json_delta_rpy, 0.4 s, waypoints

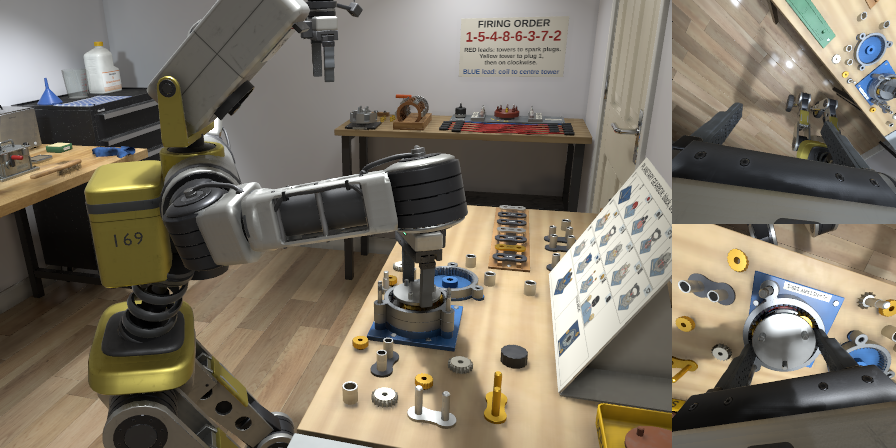R 399 -102 899, 0 -1 -100, 3 100 -1, 83. L 339 340 1229, 0 0 -100, 0 -100 0, 110. Base. Camera 54 -972 1366, 21 91 -35, 97 -24 -3

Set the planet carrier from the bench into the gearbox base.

{"right": {"position": {"x": -0.9, "y": 0.2, "z": -5.2}, "grip": 0.66}, "left": {"position": {"x": -0.2, "y": 0.0, "z": 0.0}}, "base": {"forward": -0.2, "left": 0.0, "turn_left": 0.0}}
